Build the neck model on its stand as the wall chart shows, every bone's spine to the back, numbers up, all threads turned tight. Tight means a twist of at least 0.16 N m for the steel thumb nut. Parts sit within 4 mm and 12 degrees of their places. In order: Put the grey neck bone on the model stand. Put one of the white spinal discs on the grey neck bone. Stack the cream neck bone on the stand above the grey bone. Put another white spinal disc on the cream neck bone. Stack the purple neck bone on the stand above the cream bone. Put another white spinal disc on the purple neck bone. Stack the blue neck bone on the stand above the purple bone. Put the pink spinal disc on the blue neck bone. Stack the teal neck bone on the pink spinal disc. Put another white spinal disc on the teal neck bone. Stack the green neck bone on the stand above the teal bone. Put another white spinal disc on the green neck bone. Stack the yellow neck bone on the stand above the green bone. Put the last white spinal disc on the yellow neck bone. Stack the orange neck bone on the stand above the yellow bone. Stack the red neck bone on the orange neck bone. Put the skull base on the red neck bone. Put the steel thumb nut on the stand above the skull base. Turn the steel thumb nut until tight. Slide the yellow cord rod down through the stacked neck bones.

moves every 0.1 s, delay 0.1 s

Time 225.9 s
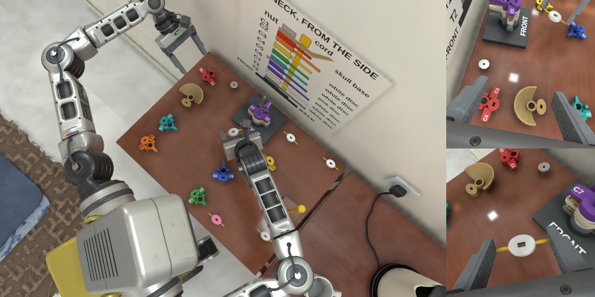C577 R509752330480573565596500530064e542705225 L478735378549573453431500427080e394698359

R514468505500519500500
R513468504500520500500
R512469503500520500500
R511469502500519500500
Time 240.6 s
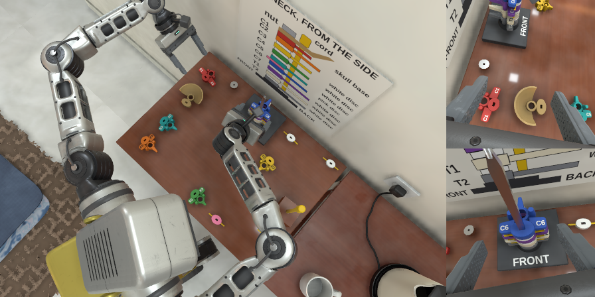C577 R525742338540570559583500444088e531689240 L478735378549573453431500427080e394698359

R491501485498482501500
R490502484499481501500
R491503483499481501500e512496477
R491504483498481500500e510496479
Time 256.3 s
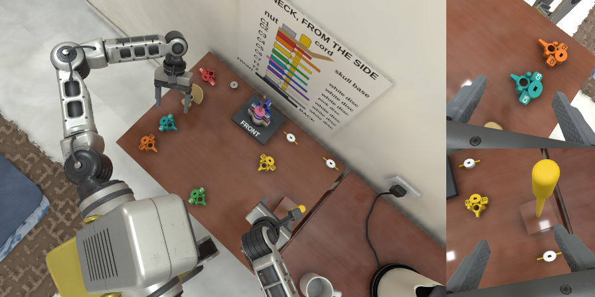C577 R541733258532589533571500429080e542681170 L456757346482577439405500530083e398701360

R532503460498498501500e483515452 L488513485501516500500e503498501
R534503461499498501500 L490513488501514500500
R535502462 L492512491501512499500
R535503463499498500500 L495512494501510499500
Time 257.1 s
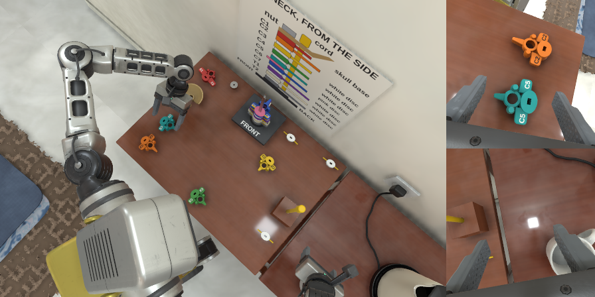C577 R569736227529590533574501433080e528694142 L451765339465579449417500556083e401701361

R516501485
R509501492
hold
hold
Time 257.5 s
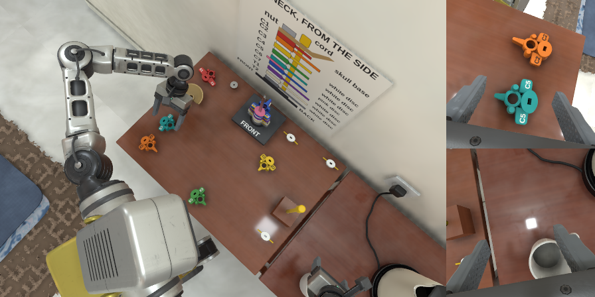C577 R574736223529590533574501433080e527695141 L451765339465579449417500556083e401701361

hold
hold
L500513500
L499524499
R500500500500499500500 L499526499
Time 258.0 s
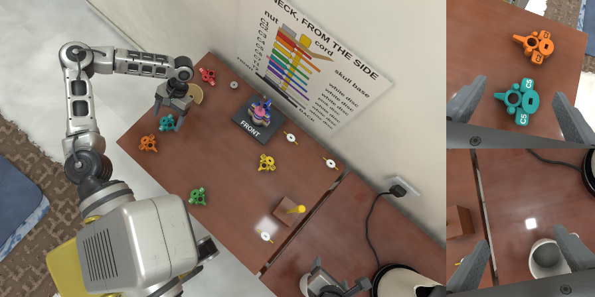C577 R574736223529590533574500433080e527695141 L451769339465579449417500556083e402702361

L500521500
L500515500
L500510500
L500505500
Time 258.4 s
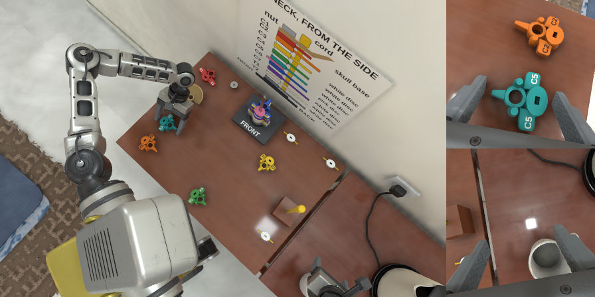C577 R574736223529590533575500434080e527695141 L451777339465579449417500556083e404704362

hold
hold
L500500500500500500477
hold
hold
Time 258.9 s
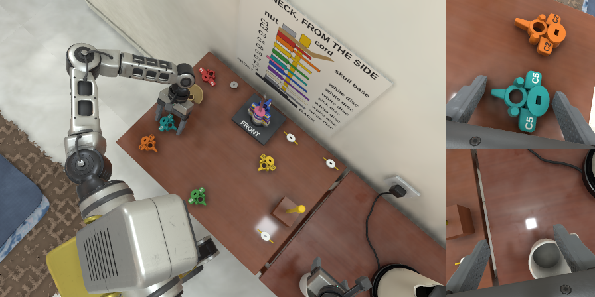C577 R574736223529590533575500434080e527695141 L451778339465579449417500556067e404704362

hold
L500498500
L500490500500500500493
L501481500500499500500
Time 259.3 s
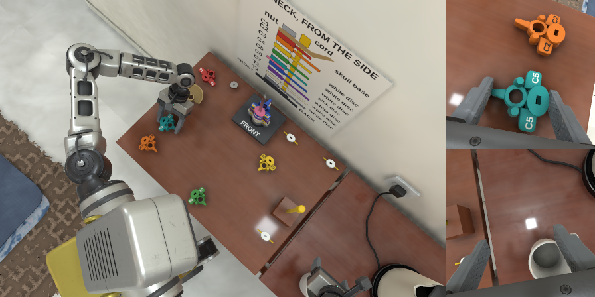C577 R574736223529590533575500434080e527695141 L451776339466579449417500556067e404704362

L503475500500496500500
L507471499500492500500
L514469497501487500500
L522469496501483500500
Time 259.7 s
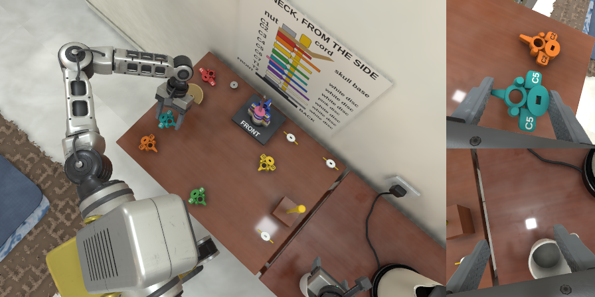C577 R574736223529590533575500434080e527695141 L453765339470579447413500549067e401702361

L527469496500482500500e503491500
L530468496500482499500e505489500
L532468496501481499500
L533468496501481500500
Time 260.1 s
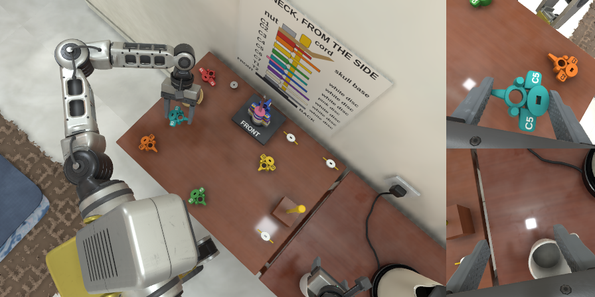C577 R574736223529590533575500434080e527695141 L465752337486580442403500523067e402698361

L534467497500481500500
L535467498499481500500
L536466499499481500500
R500500500 L536465500499481499500
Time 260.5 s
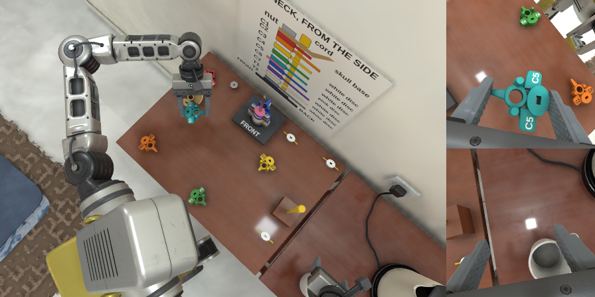C577 R574736223529590533575500434080e527695141 L480737336503580440400499494067e406695362

L536464501499481499500
L538463503499481499500
L540463504499481499500
L542465506499481499500e524482497
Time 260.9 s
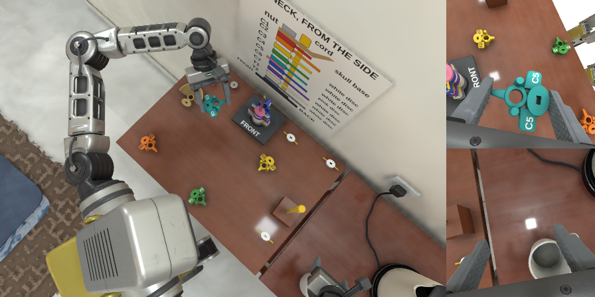C577 R574736223529590533575500434080e527695141 L497721337521579443406500466067e413690362

L544468508499481499500e526480495
L547472510500481500500
L548481511500482500500
L546489511500484499500
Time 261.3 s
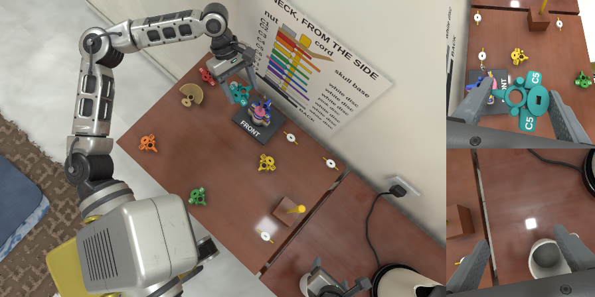C577 R574736223529590533575500434080e527695141 L519707341537579451421499439067e429681359

L540498511501486499500
L532504509501488500500
L520508506501491500500
L511509504500494500500e503498498
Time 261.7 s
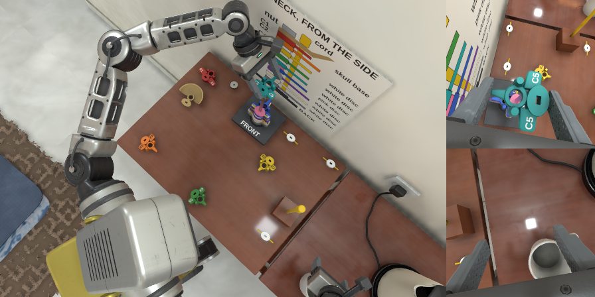C577 R574736223529590533575500434080e527695141 L533707345545579458432500426067e438679356

L504507502e501500500
L501502501e499500500
hold
L500500500
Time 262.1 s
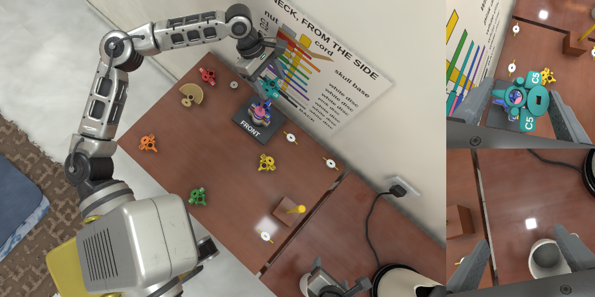C577 R574736223529590533575500434080e527695141 L534709346547579460435500424067e439679356

hold
L501501500
L501503500
L501507500
L500512500
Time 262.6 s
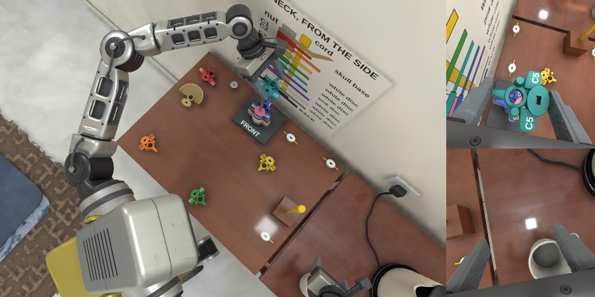C577 R574736223529590533575500434080e527695141 L535710346547579460435500424067e439680356

L500515500
L500516500
L500519501
L500523501
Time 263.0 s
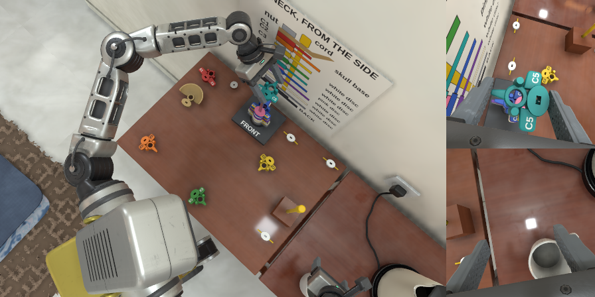C577 R574736223529590533575500434080e527695141 L535716345547579460435500424067e438682357

L501529501
L501534501
L501538501
L501538501e499512502
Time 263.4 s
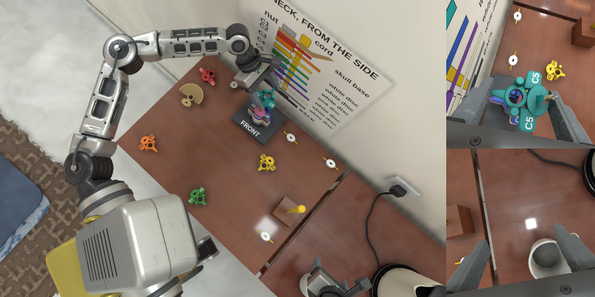C577 R574736223529590533575500434080e527695141 L535729346546579460435499424067e438687359

L501534501
L501527501
L501519501
L501512501501499499515
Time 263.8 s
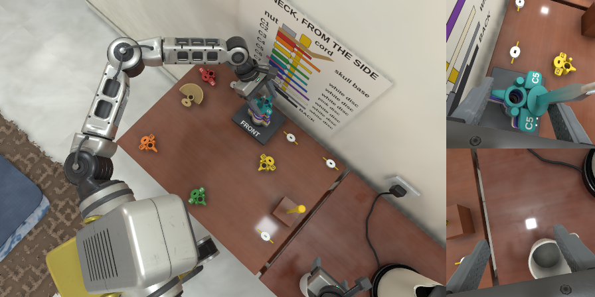C577 R574736223529590533575500434080e527695141 L535743346546579460435499424067e438693359

L501507501
L501503501500500500500
hold
L500499499
